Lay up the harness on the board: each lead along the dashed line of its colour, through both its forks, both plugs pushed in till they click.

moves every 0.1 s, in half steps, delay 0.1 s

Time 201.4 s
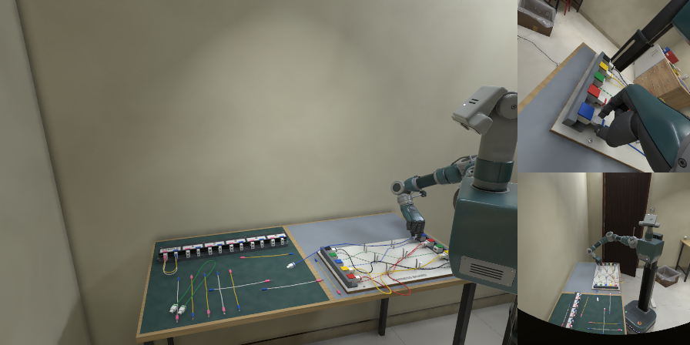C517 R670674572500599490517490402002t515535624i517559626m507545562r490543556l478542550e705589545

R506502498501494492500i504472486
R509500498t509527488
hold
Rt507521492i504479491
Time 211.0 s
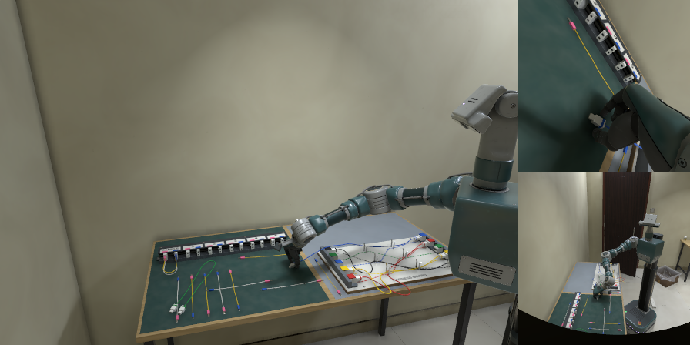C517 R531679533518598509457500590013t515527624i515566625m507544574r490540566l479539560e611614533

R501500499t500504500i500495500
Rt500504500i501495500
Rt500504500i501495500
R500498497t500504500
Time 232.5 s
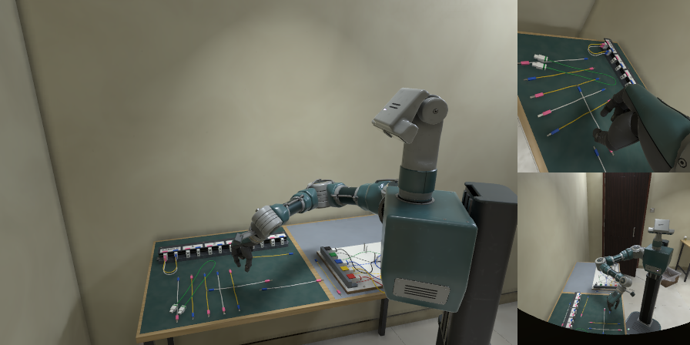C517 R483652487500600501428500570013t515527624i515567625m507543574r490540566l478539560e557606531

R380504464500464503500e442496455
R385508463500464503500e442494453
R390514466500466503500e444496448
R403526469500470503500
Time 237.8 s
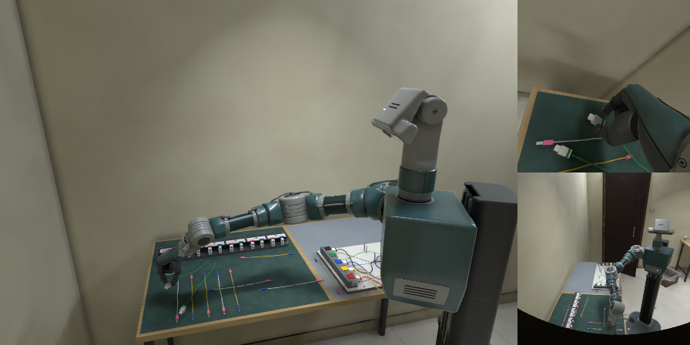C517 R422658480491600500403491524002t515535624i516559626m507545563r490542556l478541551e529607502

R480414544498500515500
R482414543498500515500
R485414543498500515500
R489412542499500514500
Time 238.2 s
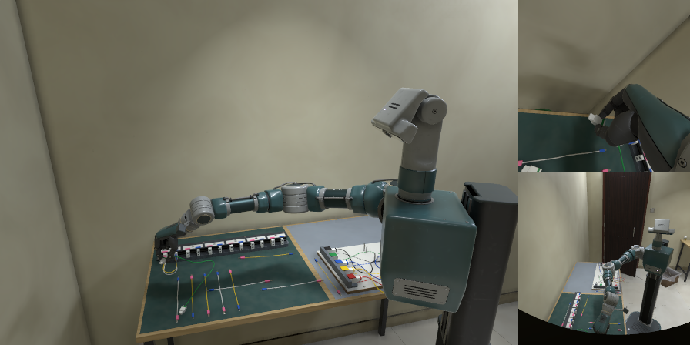C517 R417641489480598499405481524002t515535624i516559626m507545563r490542556l478541551e531600508

R492412542499500514500
R495410539499500514500e510466520
R497412542499500514500e510466520
R498410540498500513500e509464516
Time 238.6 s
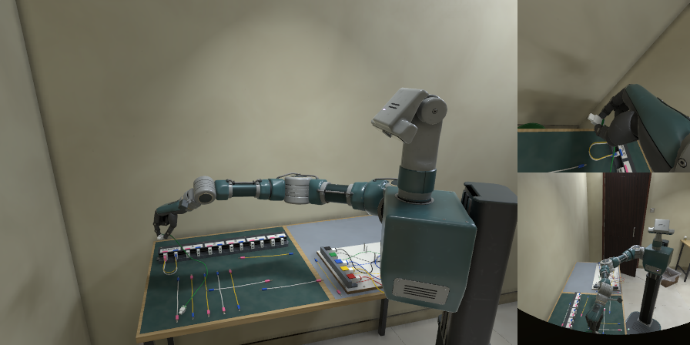C517 R415623498470595498407472525002t515535624i516559626m507545563r490542556l478541551e533594512

R499412538498500513500
R499410533498500513500
R501410526499500511500
R503410516499500511500
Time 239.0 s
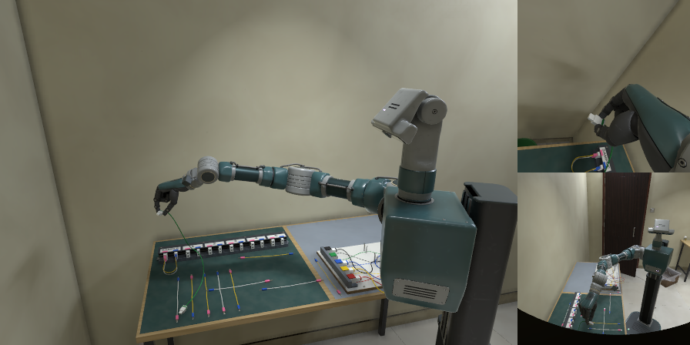C517 R414606506462593497410464525002t515535624i516559626m507545563r490542556l478541551e535587516

R504410504499500511500t503518494r499501499l500501500
R504410499501500510500
R505412493501500510500e499460496
R506412489501500510500
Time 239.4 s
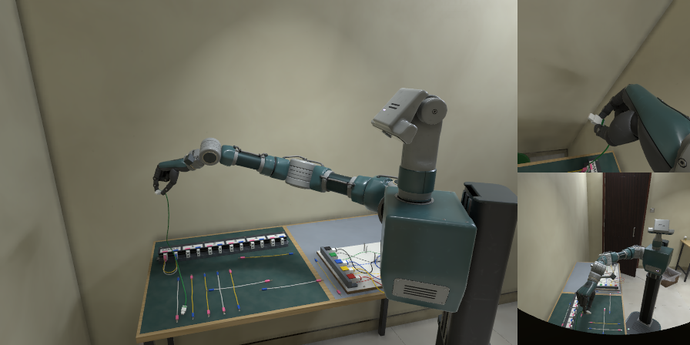C517 R414587508456590497413458525002t515535624i516559626m507545563r489543556l478542551e536581516

R508414491501500510500
R506428492499500508500
R505450493
R502472493500500503500
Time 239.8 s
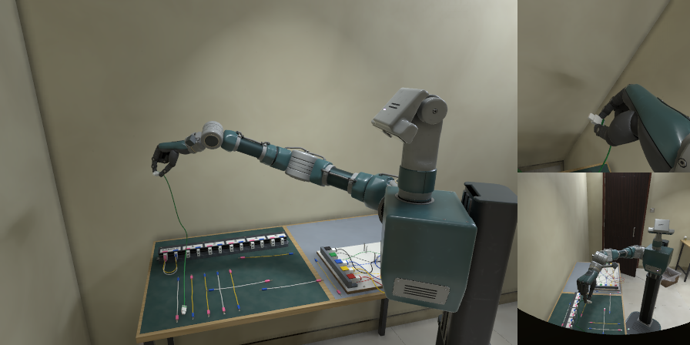C517 R415573507451587497415453525002t516535624i516559626m507545563r489543556l478542551e536574516

R503488495
hold
hold
hold
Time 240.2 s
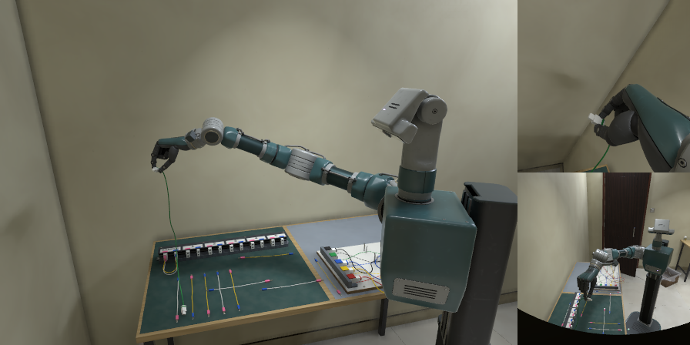C517 R415569506449586497416452525002t516535624i516559626m507545563r489543556l478542551e536572515

hold
hold
hold
hold
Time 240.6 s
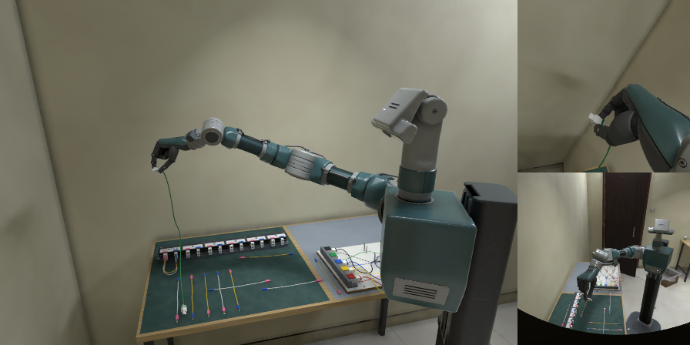C517 R415569506449586497416452525002t516535624i516559626m507545563r489543556l478542551e536572515

hold
hold
hold
hold
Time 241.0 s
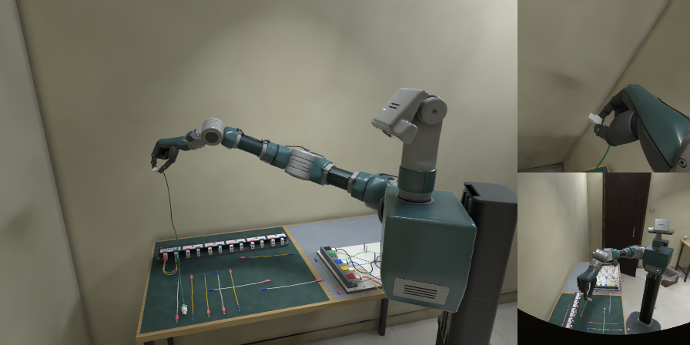C517 R415569506449586497416452525002t516535624i516559626m507545563r489543556l478542551e536572515

hold
hold
hold
hold
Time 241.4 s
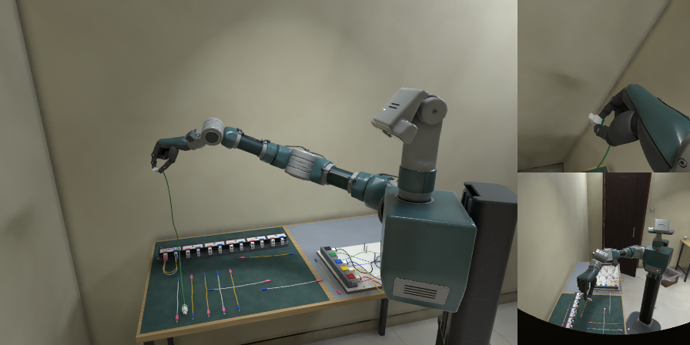C517 R415569506449586497416452525002t516535624i516559626m507545563r489543556l478542551e536572515

hold
hold
hold
hold
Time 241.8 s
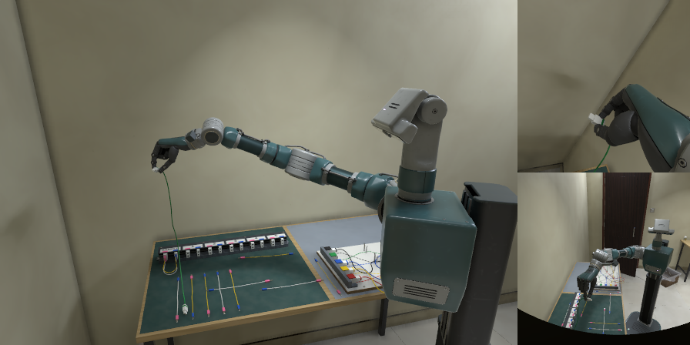C517 R415569506449586497416452525002t516535624i516559626m507545563r489543556l478542551e536572515

hold
hold
hold
hold
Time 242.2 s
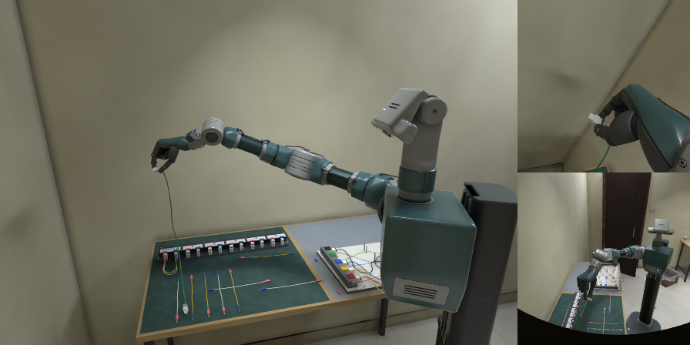C517 R415569506449586497416452525002t516535624i516559626m507545563r489543556l478542551e536572515

hold
hold
hold
hold
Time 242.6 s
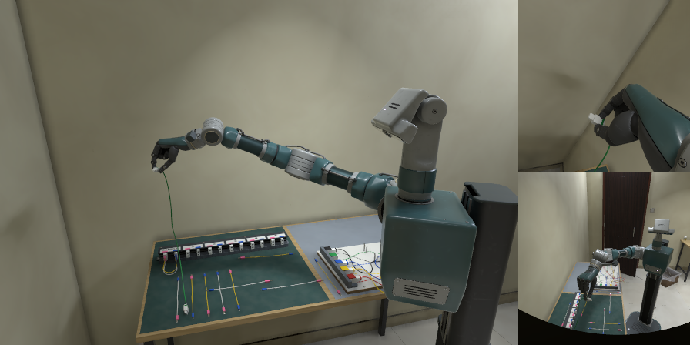C517 R415569506449586497416452525002t516535624i516559626m507545563r489543556l478542551e536572515

hold
hold
hold
hold
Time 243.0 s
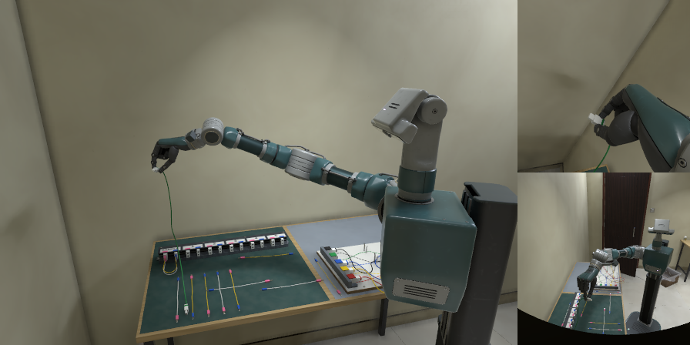C517 R415569506449586497416452525002t516535624i516559626m507545563r489543556l478542551e536572515

hold
hold
hold
R506488486
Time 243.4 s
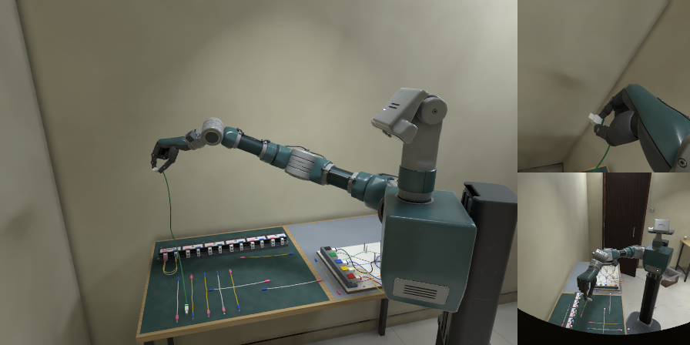C517 R415569506449586497416452525002t516535624i516559626m507545563r489543556l478542551e536572515

R511474477499500499500
R519448459
R526430448497500497500
R531418438499498496500
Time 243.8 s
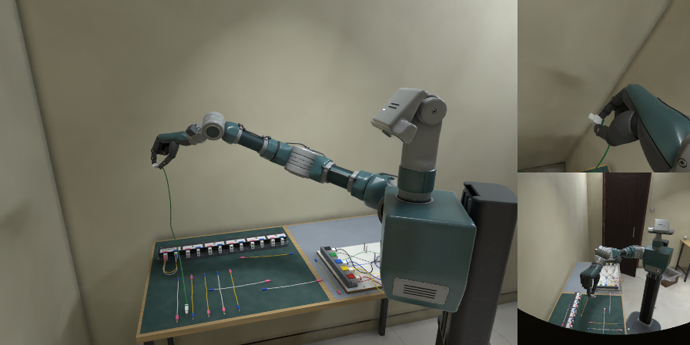C517 R418563501450587496416453525002t516535624i516559626m507545563r489543556l478542551e536570515

R532414434498498494500e495444470
R531416435497498497500e493444468
R529418439e496450469
R527426444e498458470
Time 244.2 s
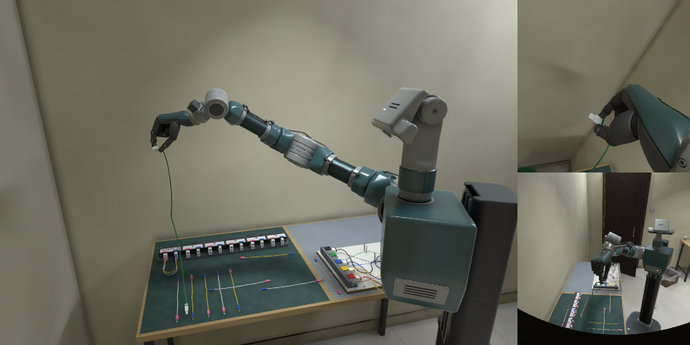C517 R423546489452588494414455525002t516535624i516559626m507545563r489543556l478542551e535560510

R527428446498498504500e499460474
R524432449498498507500
R524434452499498508500
R523436453499498508500
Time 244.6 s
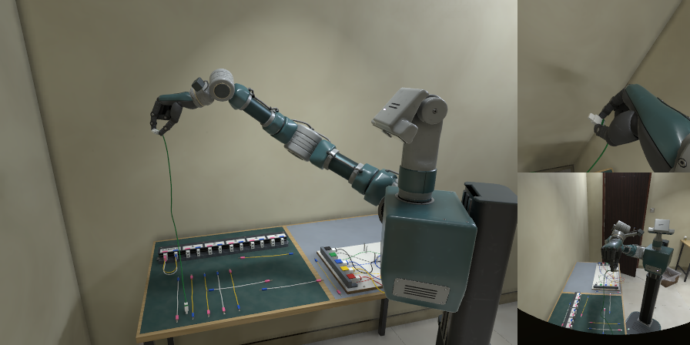C517 R428532479450586492415453525002t516535624i516559626m507545563r489543556l478542551e536551505

R523436453499498508500
R523438453499498508500
R521442457501500507500
R516456467501500507500
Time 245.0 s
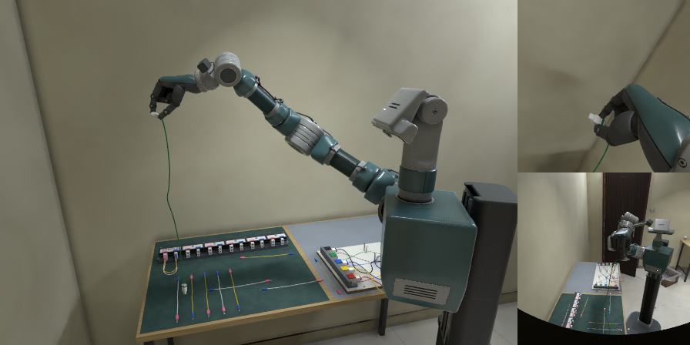C517 R432521471446583491418449524002t516535624i516559626m507545563r489543556l478542551e536546500

R511472477
R506486489
hold
hold
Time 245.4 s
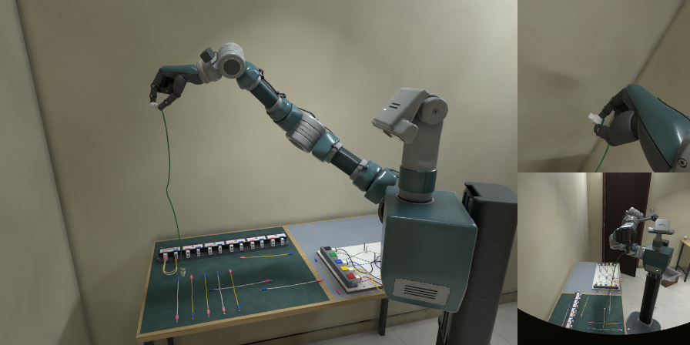C517 R434514467443582492419446524002t516535624i516559626m507545563r489543556l478542551e536542497

hold
hold
hold
hold
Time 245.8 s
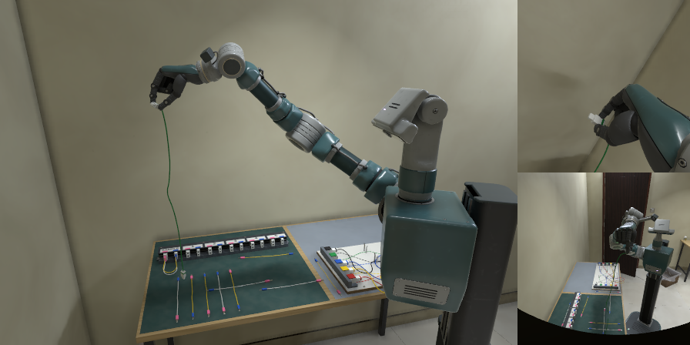C517 R434514467443582492419446524002t516535624i516559626m507545563r489543556l478542551e536542497

hold
Rt504518494
hold
hold
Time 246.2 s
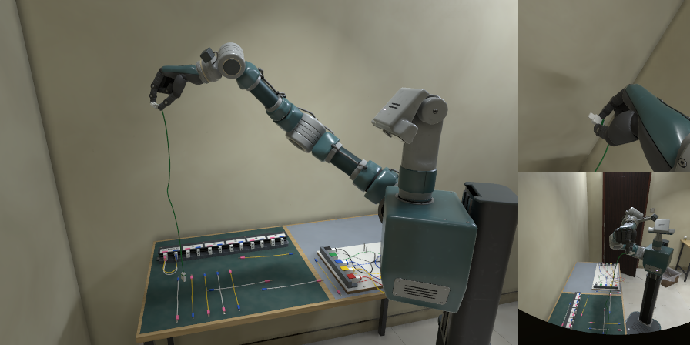C517 R434514467443582492419446524002t517535624i516559626m507545563r489543556l478542551e536542497

hold
hold
hold
Rt501518493
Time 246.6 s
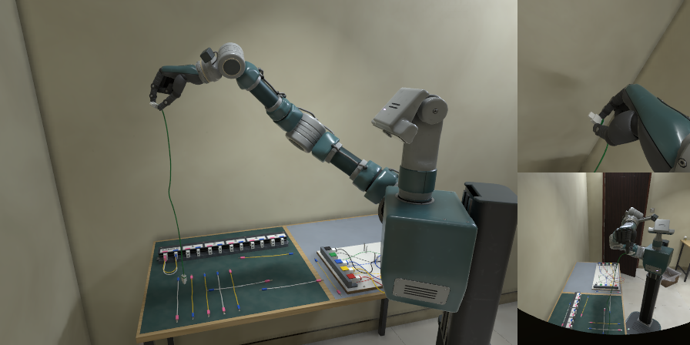C517 R434514467443582492419446524002t518535625i516559626m507545563r489543556l478542551e536542497

hold
hold
hold
hold
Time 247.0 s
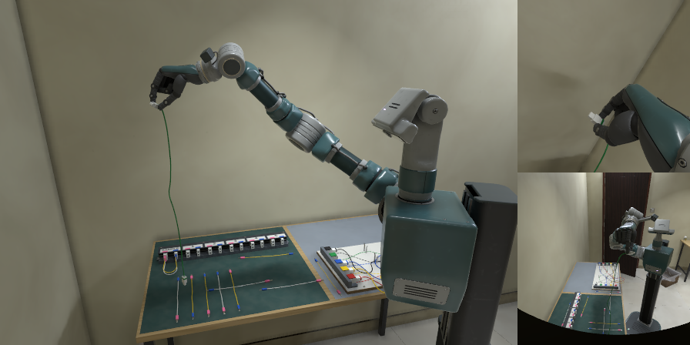C517 R434514467443582492419446524002t517535624i516559626m507545563r489543556l478542551e536542497

hold
hold
hold
Rt501517494i503481492
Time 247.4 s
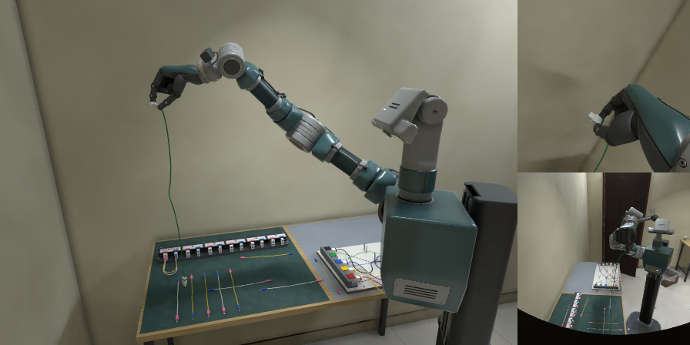C517 R434514467443582492419446524002t517535624i516559626m507545563r489543556l478542551e536542497

hold
hold
B498498498
B491492492
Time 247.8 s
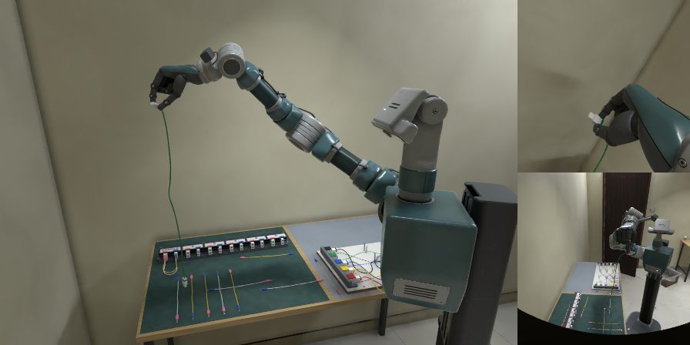C517 R434514467443582492419446524002t517535624i517559625m507545563r489543556l478542551e536542497

B479484483
B467475473
B458467464
B451462458
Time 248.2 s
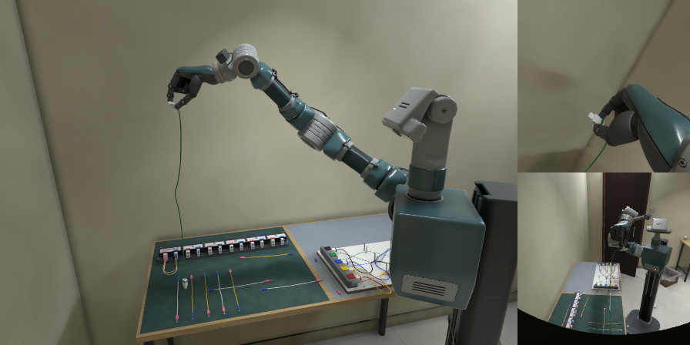C517 R447514478443582495420446528002t517535624i517559625m507545563r489543556l478542551e548542502

B448460456
B448461457
Rt500518494 B453464460
B459469465
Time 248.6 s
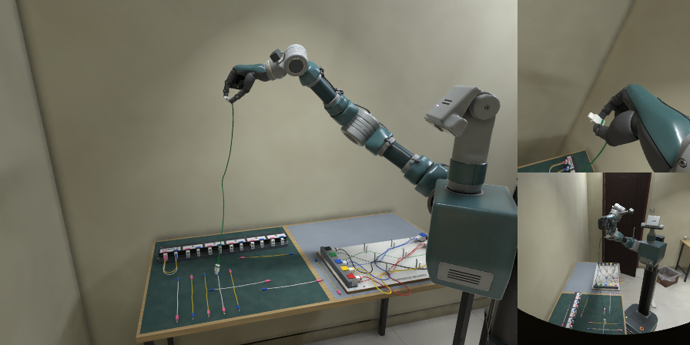C517 R482514505442582502425446538002t517535624i517559625m507545563r489543556l478542551e584542515

B468475472
B478483482
B490493492
hold
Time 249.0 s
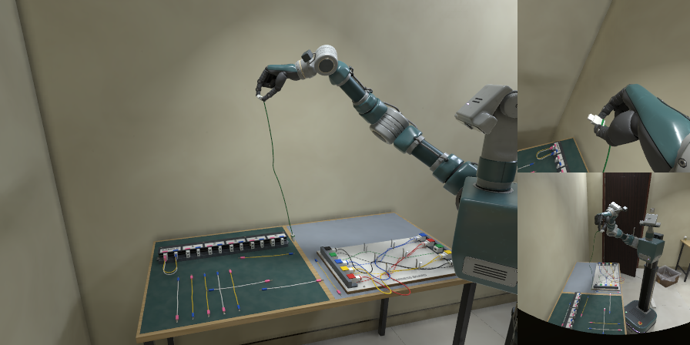C517 R503514517443582506428446543002t515534625i517559625m507545563r489543556l478542551e608542521

hold
hold
Rt503519493i502483493
hold
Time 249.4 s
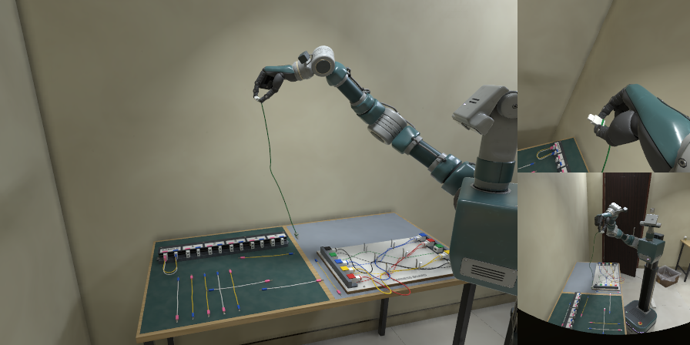C517 R500515516443582506427447543002t515534625i517559625m507545563r489543556l478542551e608542520

hold
hold
hold
hold
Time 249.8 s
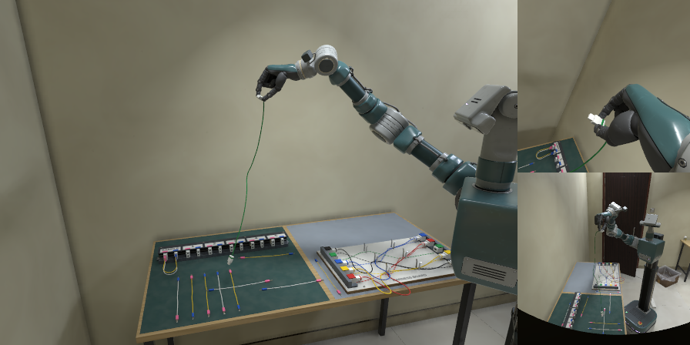C517 R503514517443582506428446543002t515535624i517559625m507545563r489543556l478542551e609542521

hold
hold
hold
hold
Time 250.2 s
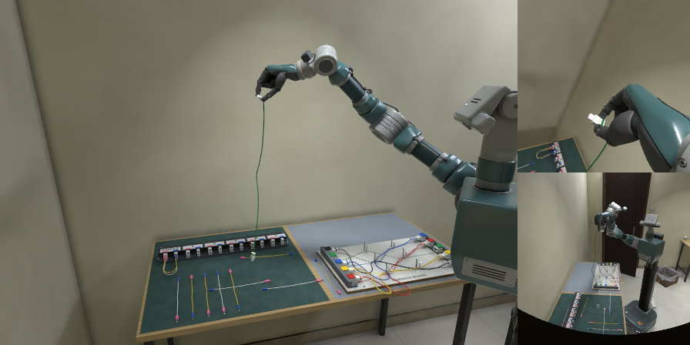C517 R502514517443582506428446543002t515535624i517559625m507545563r489543556l478542551e609542521

hold
hold
hold
R506500498504494496500
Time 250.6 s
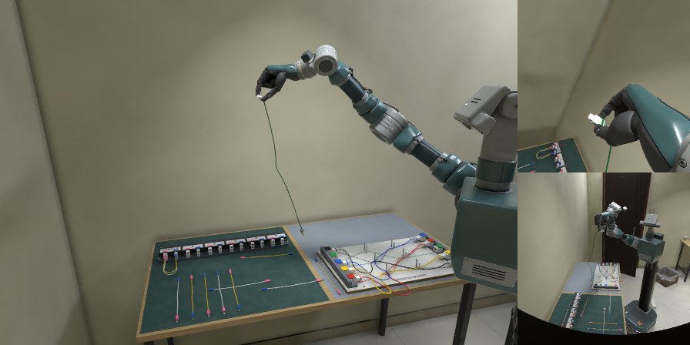C517 R502514517443582506428446543002t515535624i517559625m507545563r489543556l478542551e609542521

R511502501509486492500
R521506508515474484500
R528510513521464479500
R533512516528458478500
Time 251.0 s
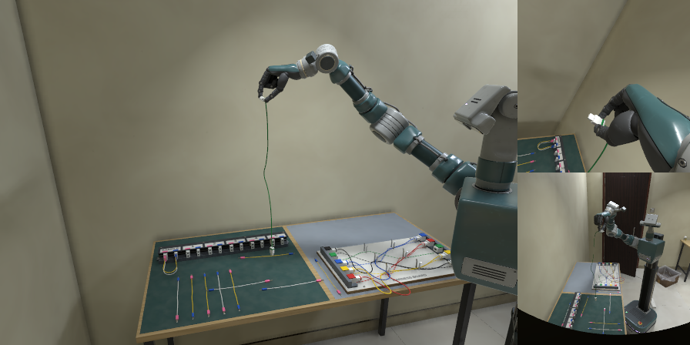C517 R505515518449586505419450530002t515535624i517559625m507545563r489543556l478542551e610542522

R533514516534456478500
R536516513535454479500
R538518512538452482500
R546526513538452485500t504519493
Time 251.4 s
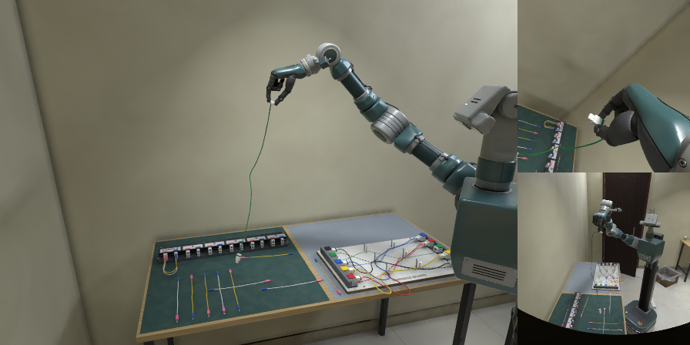C517 R513519522460591511408461493002t515535624i517559625m507545563r489543556l478542551e611542523

R557536513536452487500
R570548513533450486500
R580560512532450485500e539540556
R590570511532450485500
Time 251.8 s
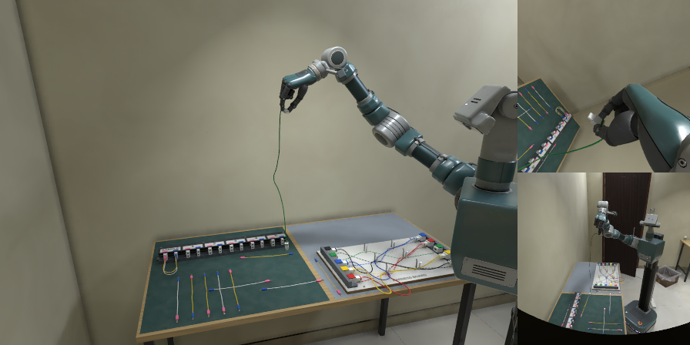C517 R525527526463591521415476454002t517535624i517559625m507545563r489543556l478542551e616547530

R599576509531450486500
R603578508528454489500
R604578509526458490500
R606576511522464494500
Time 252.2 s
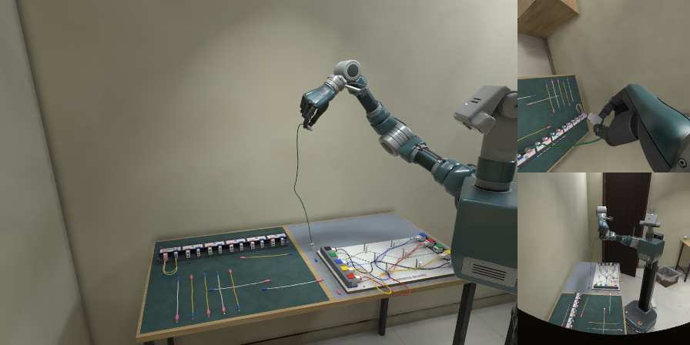C517 R544542529462588528433495425002t517535624i517559625m507545563r489543556l478542551e627558543

R608574511516470497500
R610572512509474498500e601564541
R610568512506478498500
R610568512503482497500
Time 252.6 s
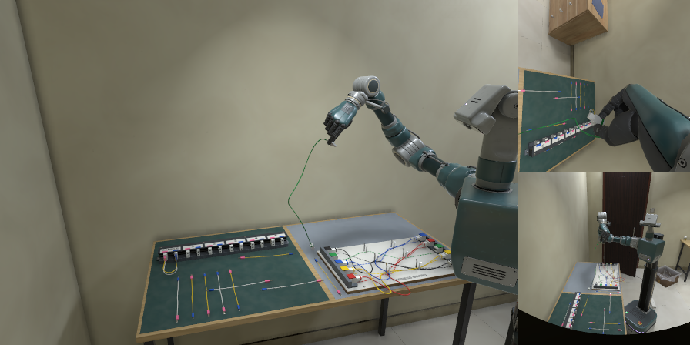C517 R566557532458586529451505413002t517535624i517559625m507545563r489543556l478542551e644572552

R608570511502484496500
R605574513499484496500
R603576513498486494500
R603578513495488491500
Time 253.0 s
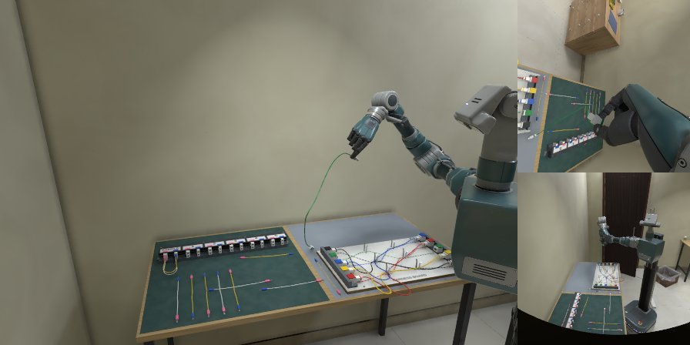C517 R587571535456586525461507408002t517535624i517559625m507545563r489543556l478542551e667583555

R601578512494490490500
R597580513492490488500
R593582511492490488500
R587588511491488487500
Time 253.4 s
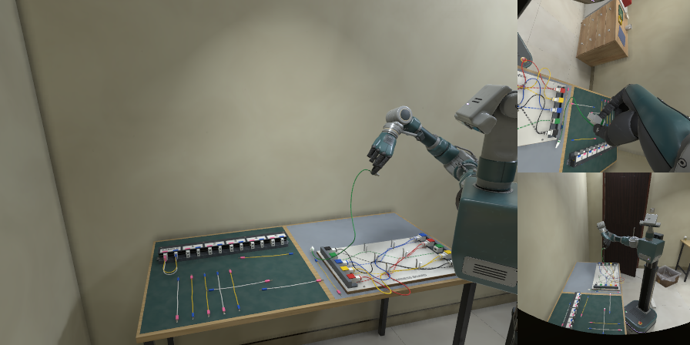C517 R605586537459589519468505405002t517535624i517559625m507545563r489543556l478542551e694587549

R584592511492486485500t501519493
R579596510494484484500e571458448
R574598512494482484500
R572600511494480484500
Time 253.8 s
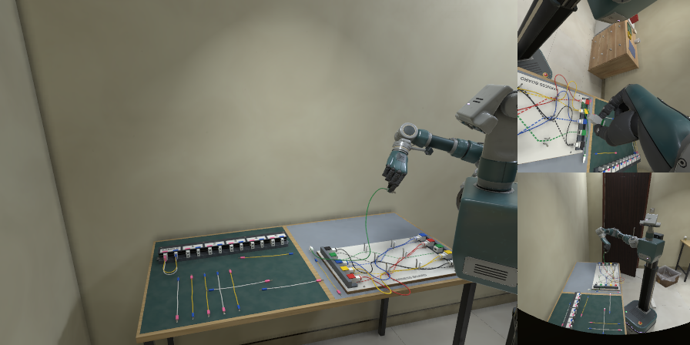C517 R625607539468594509479502402002t516535624i517559625m507545563r489543556l478542551e715578537

R574600512495480483500
R575596509495480483500
R576592510495480483500
R576590510495478483500
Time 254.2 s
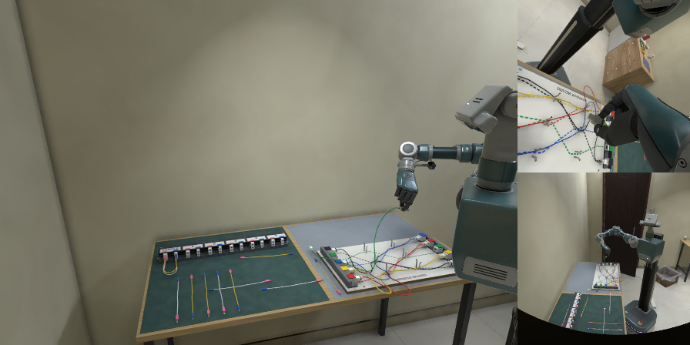C517 R638625542476597502491500400002t516535624i517559625m507545563r489543556l478542551e720573531

R577588512498478483500
R577586509498478483500
R576584510498480483500
R569584508500482484500
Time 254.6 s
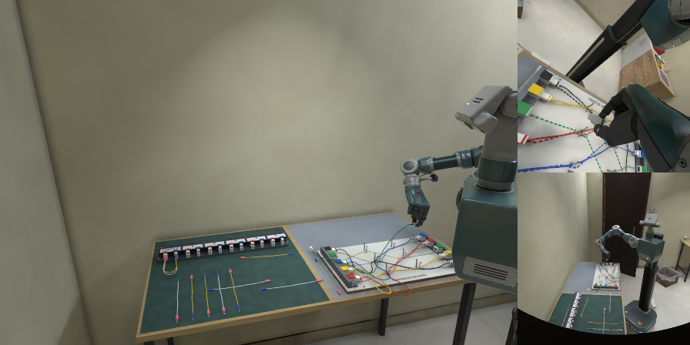C517 R656646544489599496508497400002t516535624i517559625m507545563r489543556l478542551e721571531

R559586509501484486500
R548586506501488489500
R537582505501490492500
R524572503
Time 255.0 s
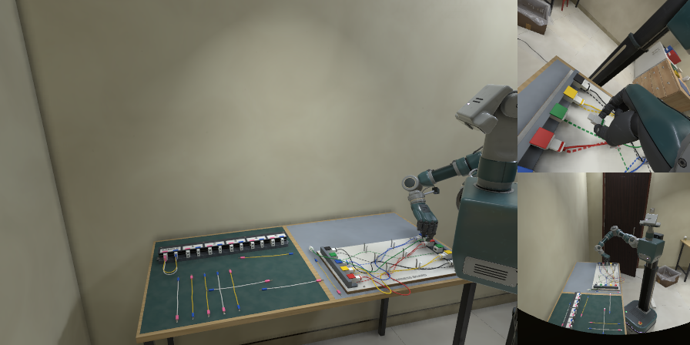C517 R668663546498600494518495402002t516535624i517559625m507545563r489543556l478542551e718573534

R514558501
R508538501501498499500
R504522499
hold
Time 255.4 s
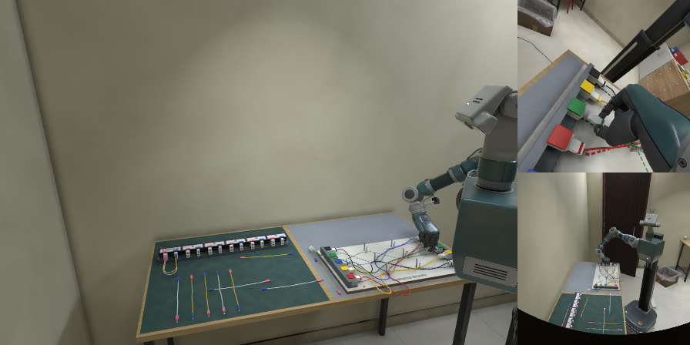C517 R671674546500600495520495402002t516535624i517559625m507545563r489543556l478542551e715577537

hold
hold
hold
hold
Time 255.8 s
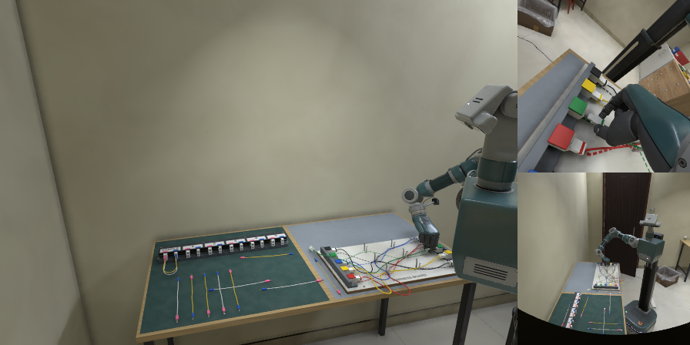C517 R671675546500600495520495402002t516535624i517559625m507545563r489543556l478542551e715578537

R497498500
hold
Rt503519493
hold
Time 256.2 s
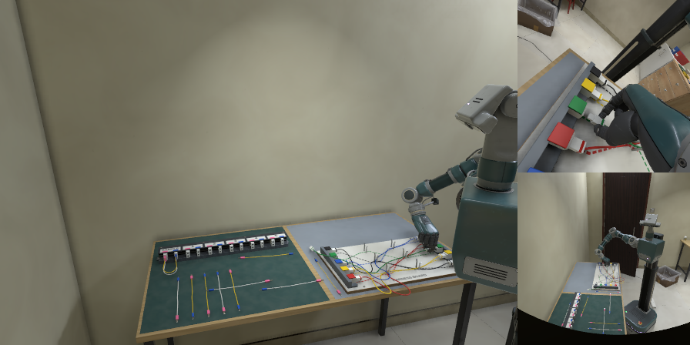C517 R671675547500600495520495402002t516535624i517559625m507545563r489543556l478542551e715578537

hold
hold
hold
hold
